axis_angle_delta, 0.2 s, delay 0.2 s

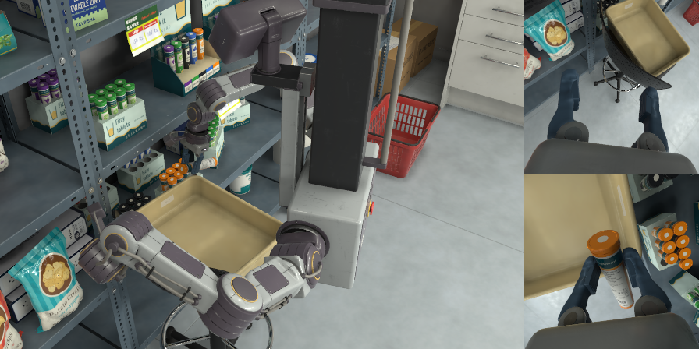R 444 -202 788, 20 14 -97, 89 -45 12, 26. L 372 335 982, 30 -70 -64, -93 -37 -3, 72. Base. Camera -121 1049 1815, 21 -76 -62, -96 -27 0

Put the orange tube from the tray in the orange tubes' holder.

right position: -0.9 -5.3 1.2; rotation: 0.64 -0.48 -0.60 18.6; gripper: 0.0
left position: 0.0 0.0 0.0; rotation: 0.93 0.36 0.01 0.1
